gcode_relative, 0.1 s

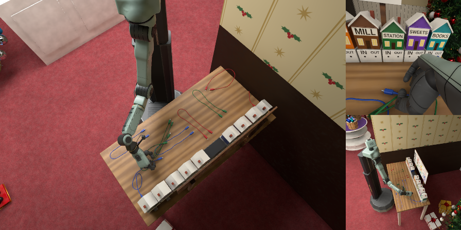R 647 1 39, -11 47 -87, 97 24 0, 11, tips 22 35 128, 23 78 130, 8 52 90, -13 49 80. Base. Camera 920 181 1485, -38 -3 -92, 1 100 -4

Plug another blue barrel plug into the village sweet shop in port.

G91 G1 X-3.3 Y7.8 Z-7.4
